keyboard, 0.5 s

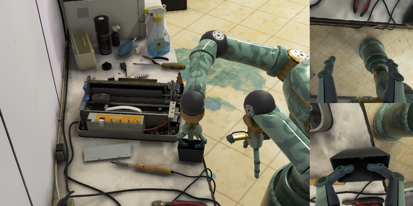R 75 923 921, 0 100 0, 98 0 -18, 19, tips 0 -16 85, 0 13 86. L 205 790 742, 0 100 0, -11 0 99, 83, tips 0 50 96, 0 -49 97. Camera 1716, -2 63 78, 100 4 0

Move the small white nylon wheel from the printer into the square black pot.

R> r6 z2
